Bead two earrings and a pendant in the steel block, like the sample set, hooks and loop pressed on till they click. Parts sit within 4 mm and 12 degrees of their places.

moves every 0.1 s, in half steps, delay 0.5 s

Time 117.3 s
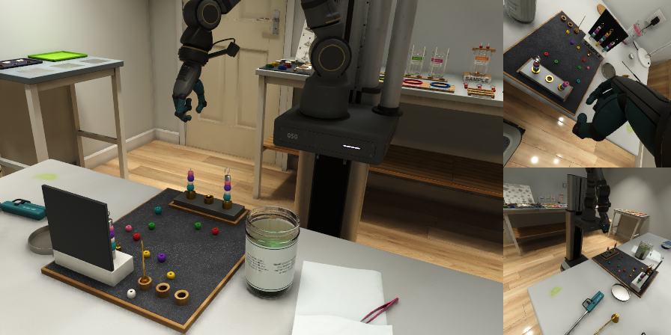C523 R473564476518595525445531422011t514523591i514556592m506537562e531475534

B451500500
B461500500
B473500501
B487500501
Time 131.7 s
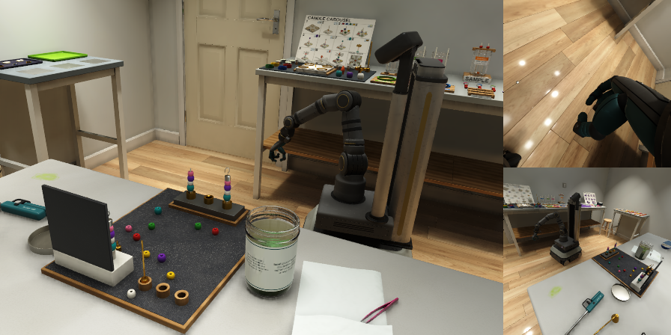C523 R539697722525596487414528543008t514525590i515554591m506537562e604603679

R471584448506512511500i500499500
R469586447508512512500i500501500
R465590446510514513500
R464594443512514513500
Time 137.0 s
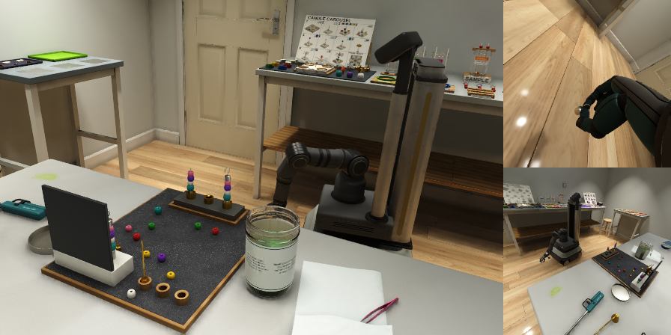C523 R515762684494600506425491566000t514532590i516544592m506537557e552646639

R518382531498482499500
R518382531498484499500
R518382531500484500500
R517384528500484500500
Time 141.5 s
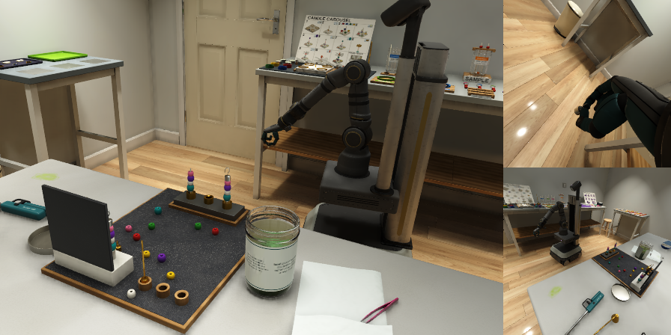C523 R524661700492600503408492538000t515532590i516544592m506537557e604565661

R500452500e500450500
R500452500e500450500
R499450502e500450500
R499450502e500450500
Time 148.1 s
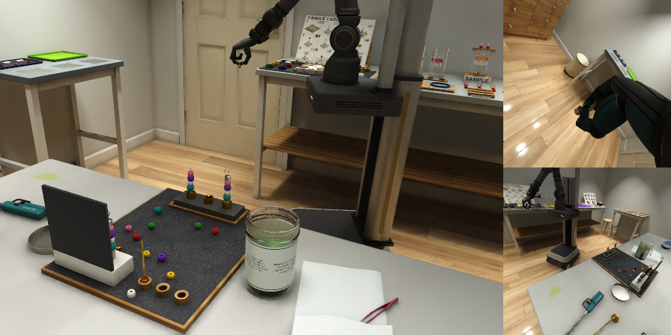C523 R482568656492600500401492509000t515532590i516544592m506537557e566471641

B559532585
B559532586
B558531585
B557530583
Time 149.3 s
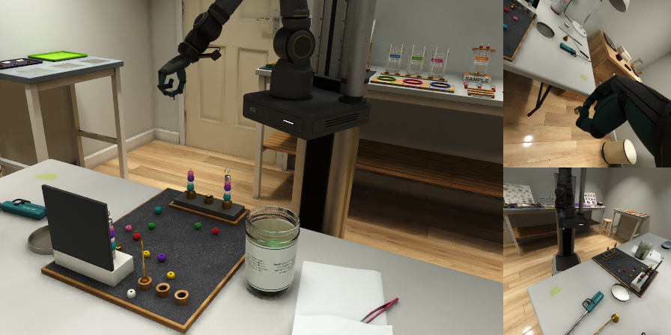C523 R447568518494600495420492441000t515532590i516544592m506537557e520471563

B528513539
B523511532
B517508525
B511505516
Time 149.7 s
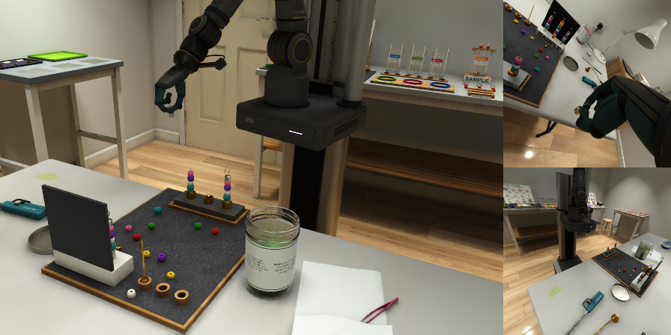C523 R455568482495600494432492427000t515532590i516544592m506537557e518471541

B506503508
hold
hold
hold
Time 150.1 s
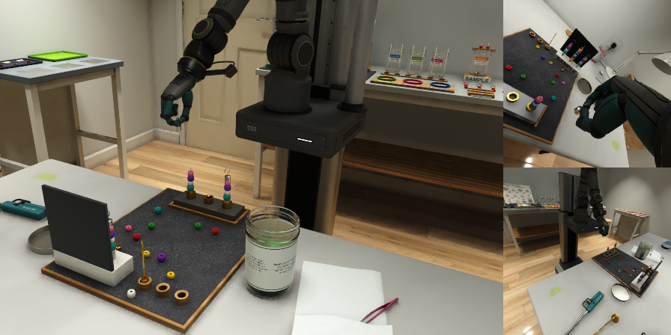C523 R463568461495600494441492420000t515532590i516544592m506537557e519471528

hold
hold
R505514493500498500500
R512530485
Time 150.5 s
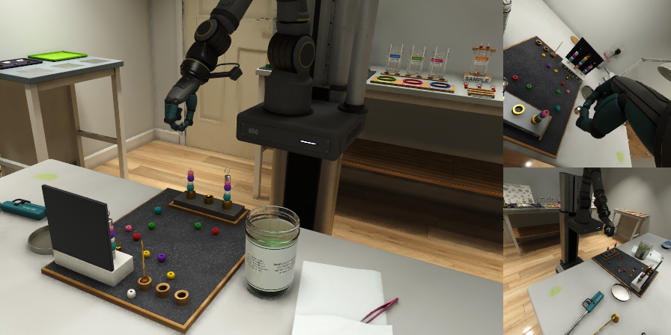C523 R465568457495600493443492419000t515532590i516544592m506537557e519471526

R519550478500496500500
R523562473499494502500
R519562478
R510552485
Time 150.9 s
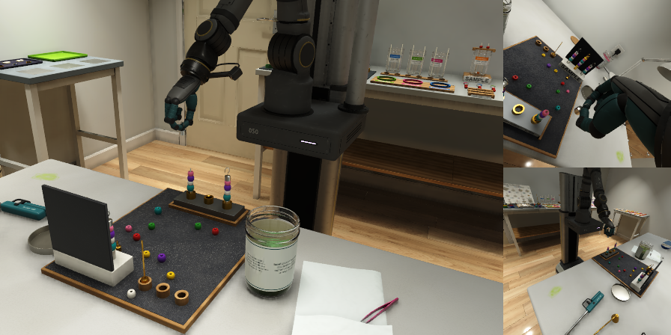C523 R465569458496600493443492418000t515532590i516544592m506537557e519471526

R503534493
hold
hold
hold
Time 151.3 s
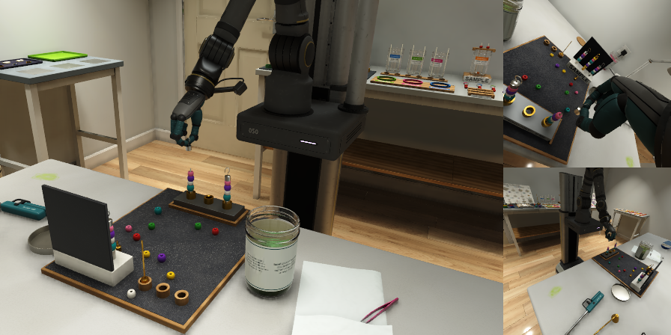C523 R469579453496600493445492417000t515532590i516544592m506537557e516474516

R499504502
R499508502
R499512502
R499512502
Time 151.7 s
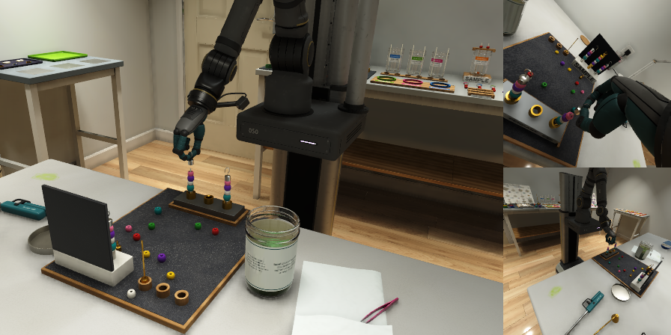C523 R469583452495600493445491417000t515532590i516544592m506537557e515475512

R500512500
R498512499
R498508499
hold
hold
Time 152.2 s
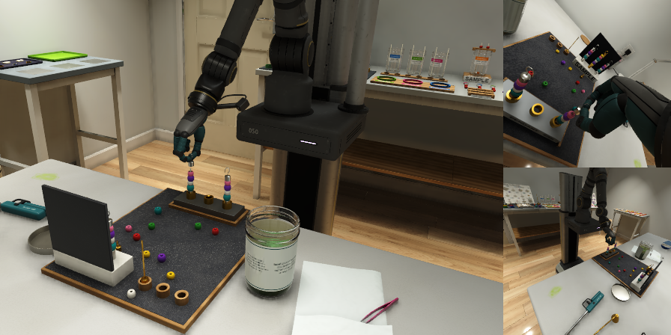C523 R469584453495600493445492417000t515532590i516544592m506537557e515476510

R500498500
R500492500
R498488499
R498486499
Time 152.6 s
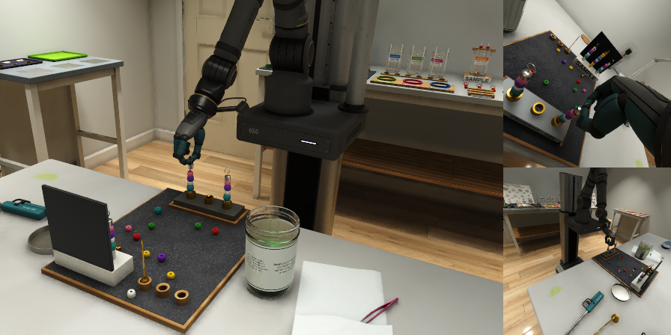C523 R469586453495600493445491417000t515532590i516544591m506537557e515476509

R498490499
hold
hold
hold
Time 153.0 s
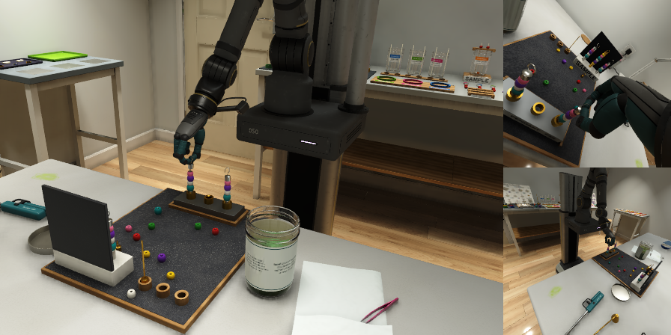C523 R469585453495600493445491417000t515532590i516544591m506537557e515476510

R500502500
R500504500
R500506500
R498508499
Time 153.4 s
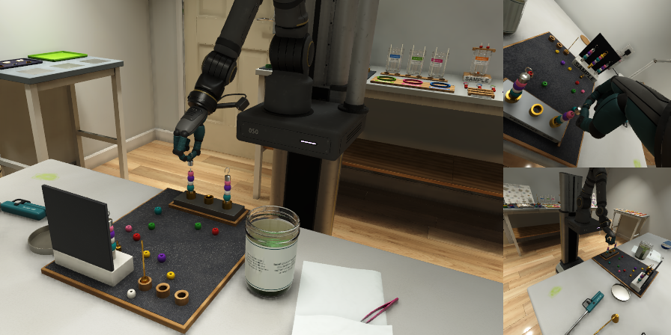C523 R469583453495600493445492417000t515532590i516544591m506537557e515475511

R498508499
R498510499
R500510500
R500510500
hold
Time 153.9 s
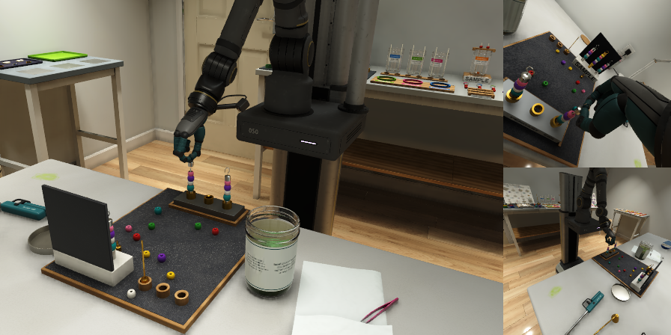C523 R469584453495600493445492417000t515532590i516544591m506537557e515476511

hold
hold
R498506499t501503499
R498512499t501506497i500496498m500500499
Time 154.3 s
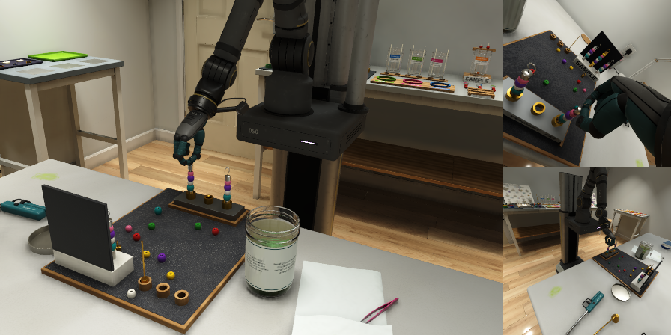C523 R469586453495600493445492417000t515532590i516544591m506537557e515476509

R498516499i501495498m500500497
R499520502
R499524502
R499528502m500501498
Ri500494498
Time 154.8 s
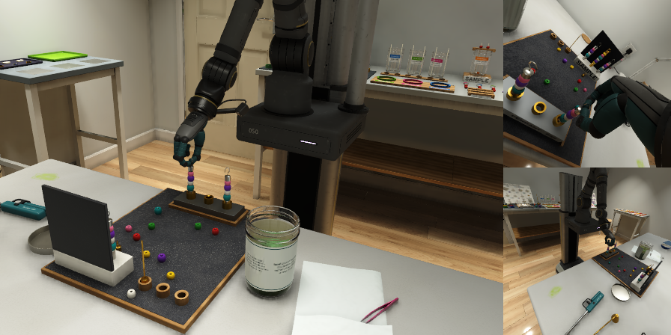C523 R469587452495600493445491417000t515532590i516544591m506537557e514477508

R500524504
R500514504
R500502504
R499492502
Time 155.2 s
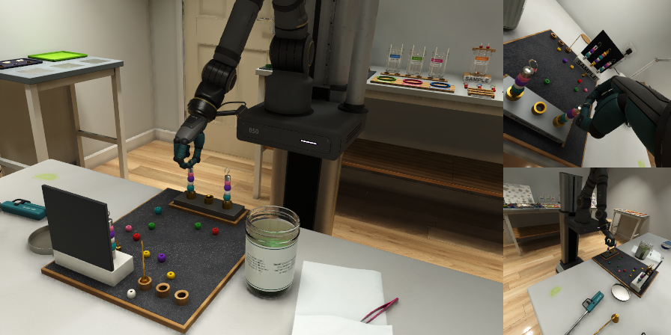C523 R469588452495600492445490417000t516532589i517544590m506537555e514478507

R499484502
Rt500506498
R499490502
hold
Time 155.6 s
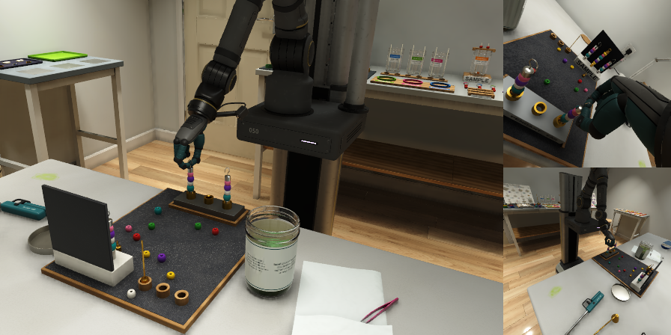C523 R469588452495600492445491417000t515532588i516544589m506538553e514477507

R498498499i501496498m500500499
Rt500503499i500497499
R498500499t500502499i500498499m500500501
R498506499t500501500i500499500m500500501
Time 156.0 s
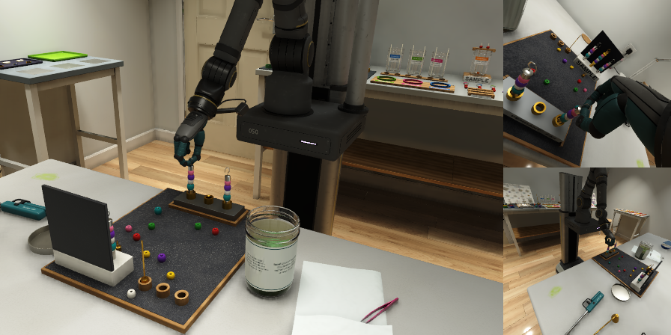C523 R469586453495600493445492417000t515532590i516543591m506538553e515476509

R498510499t500499500i500501500
R500510500
Rt500498499i500502499
R500502500t500497499i500503499
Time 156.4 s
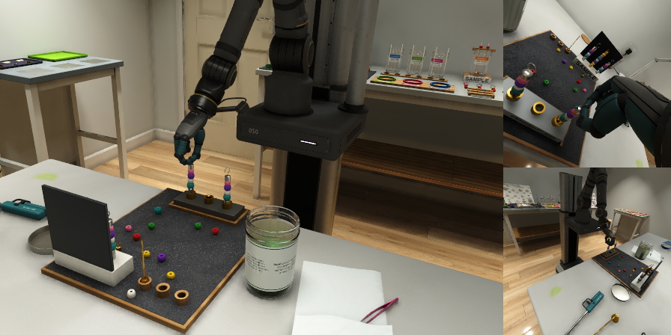C523 R469586453495600493445492417000t515532590i516543591m506538552e515476510

Rt500493501i499507500m500500501
Rt500496501i499507501m500499504
Rm500499506
R498484499m500499506
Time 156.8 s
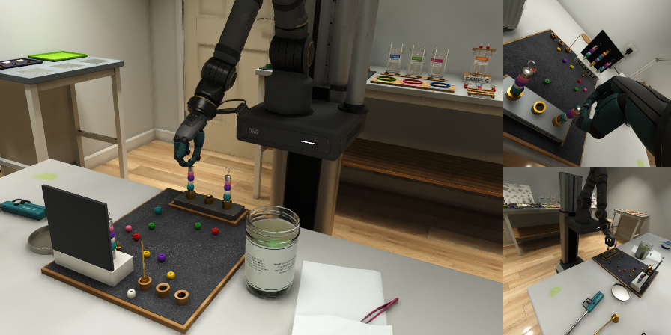C523 R469587453495600493445491417000t515531590i516545592m506538553e514477508

R498464499500498500500t500501500m500500505
R496456473498496499500
R492462437498494499500
R487480401497494501500
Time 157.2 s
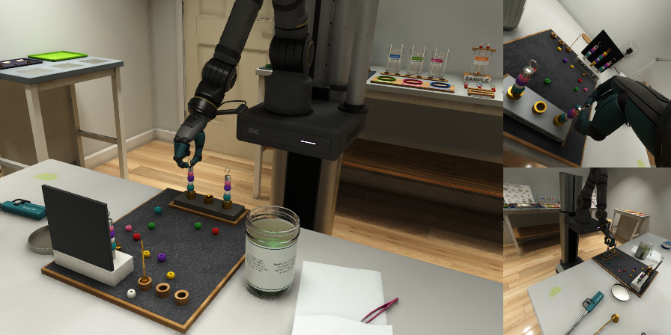C523 R469587453495600493445492417006t515526591i515551592m506537556e514477508

R486496381499494502500
R485506372499492502500
R484508369497492501500
R484508369497492501500
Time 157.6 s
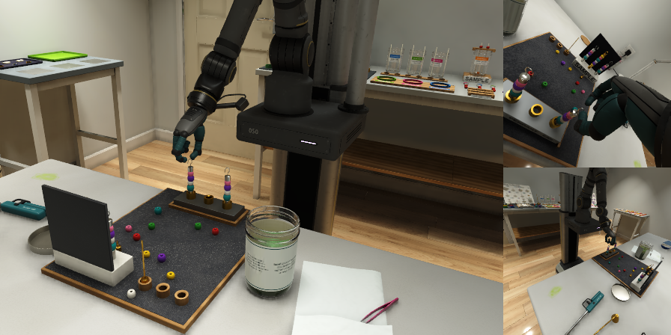C523 R469582450496600492447491416005t515526591i515553592m506537562e514475512

R484508369497494501500
R484510369497494501500
R482510369496494500500
R483510371496492500500
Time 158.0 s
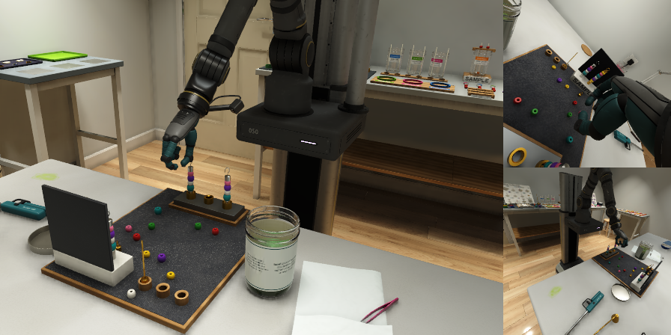C523 R467581429495600492450491414005t515527591i515553592m506537562e509482501

R484508376
R487514401497494501500
R492522432
R495520464
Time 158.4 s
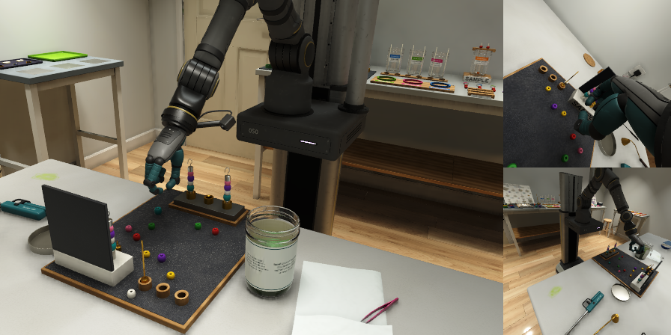C523 R464582406495599491454490412005t515527591i515553592m506537562e501494491

hold
hold
hold
R499512502
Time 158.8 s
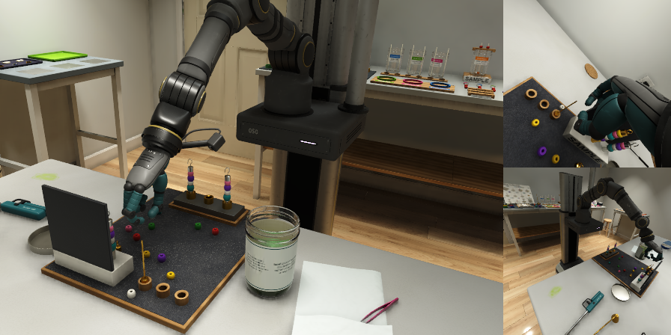C523 R461584386495599490457489410005t515527591i515553592m506537562e495510483

R499522502
R500530500
R500528500
R500526500
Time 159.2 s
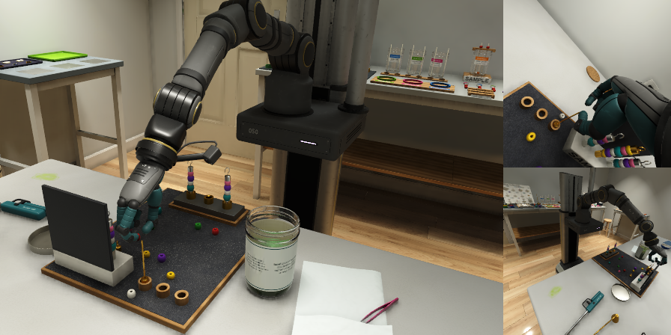C523 R461587383495599489458488410005t515527591i515553592m506537562e495513482

R499520502
hold
R499506502
hold
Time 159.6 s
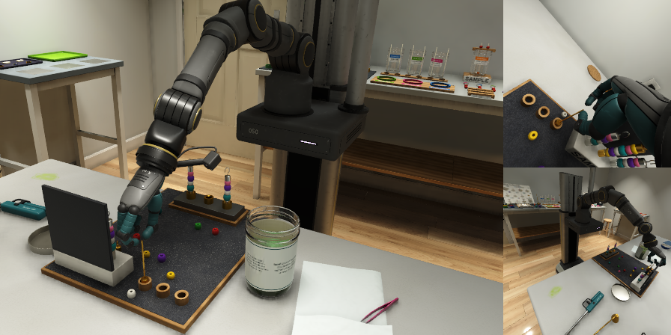C523 R461590383495599489458488410005t515527591i515553592m506537562e495516481

Rt500502500i500497500
R498498499t500504500i501495500
Rt500504500i501495500
Rt500503500i501495500
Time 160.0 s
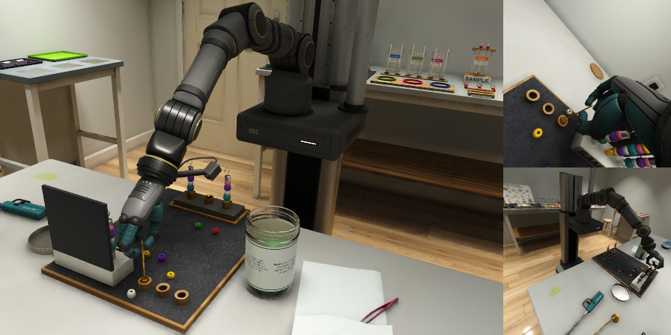C523 R461594383495599489458488410005t515527591i515553592m506537562e495517480

Rt500503500i500495500
Rt500503500i500495500
Rt500504500
R500492500t500500499i500499499
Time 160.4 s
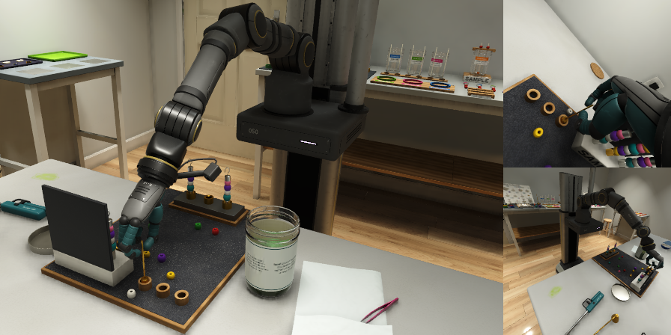C523 R461594383495599489458488410001t515529591i515549592m506537562e495517480

R500486500i500499498m500500499
Rm500500498
Rt500502499i500497499
R499498502i500498500
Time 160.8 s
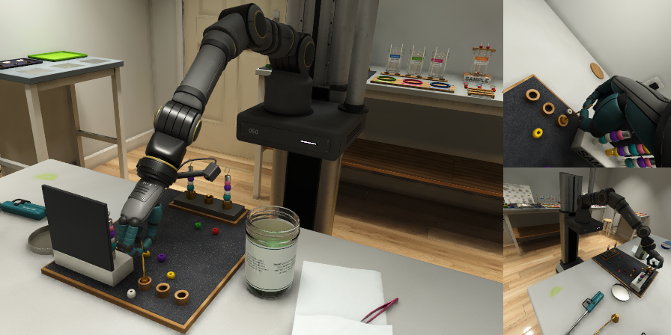C523 R461594383495599489458488410000t515532591i516544592m506537562e495517480

Rm500500499
hold
hold
R500506500
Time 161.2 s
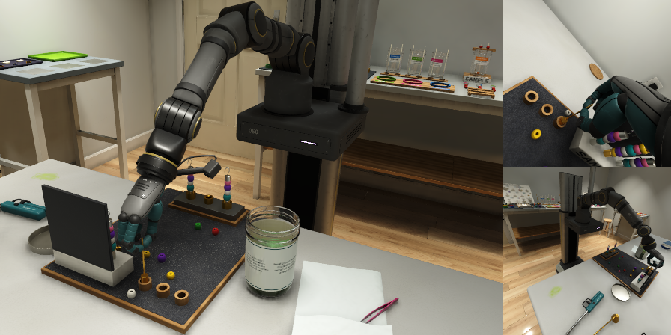C523 R461592383495599489458488410000t515531590i516544591m506537561e495516480

R500512500
Rt500501500i500499500
Rt500499500i500501500
Rt500498500
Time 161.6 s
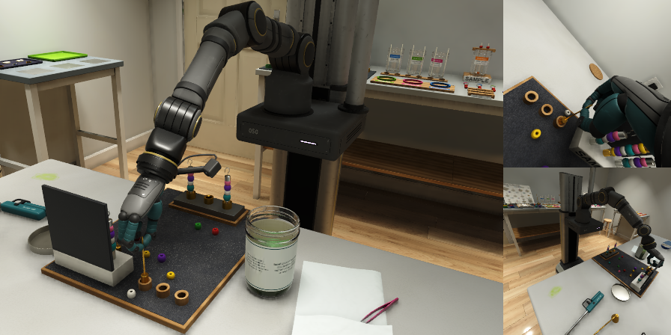C523 R461592383495599489458488410000t514532590i516544592m506537559e495516480

Rt500498500i500502500
Rt500497500i499503500
Rt500495500i499507500m500500501
Rt500496500i499507500
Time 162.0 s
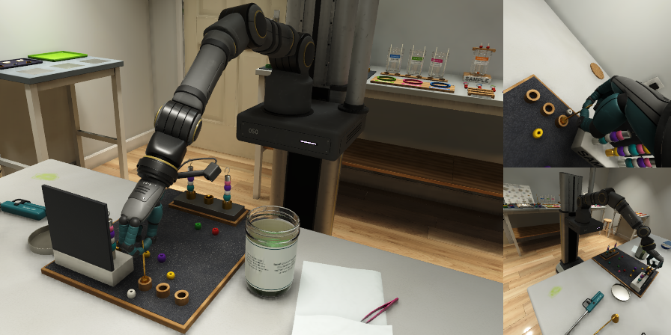C523 R461594383495599489458488410000t514531591i516544592m506537559e495517480

Rt500498500m500500502
hold
Rm499500502
R499490502i500500499
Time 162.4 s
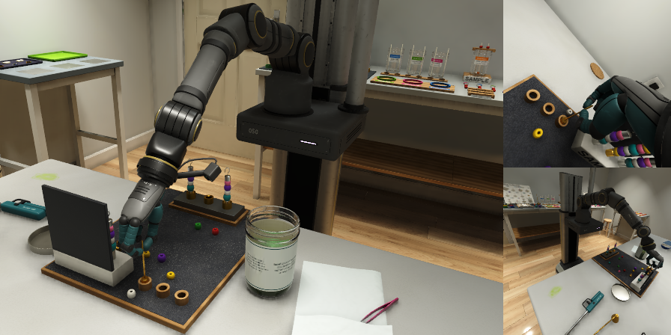C523 R461594383495599489458488410001t514528591i515548592m506537560e495517480

R499480502
R499472502
R500472500
hold
R500490500
